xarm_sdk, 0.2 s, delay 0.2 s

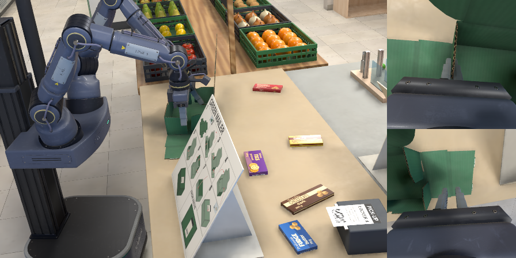R 542 -215 107, 0 0 -100, 7 -100 0, 18. L 560 125 18, 48 3 -88, 7 -100 0, 3. Base. Camera 797 -1678 859, -13 87 -47, 99 11 -9
right.set_servo_cartesian([542.0, -215.2, 107.2, -180.0, 0.0, 4.1])
right.set_gripper_position(139)
left.set_servo_cartesian([560.5, 124.7, 18.2, 179.7, -28.7, 4.2])
left.set_gripper_position(23)
base.move(0.0, 0.0, 0.0)

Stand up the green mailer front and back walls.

right.set_servo_cartesian([554.4, -305.3, 69.0, -179.9, 0.0, 4.0])
right.set_gripper_position(93)
left.set_servo_cartesian([563.1, 126.9, 8.4, 180.0, -29.7, 4.3])
left.set_gripper_position(41)
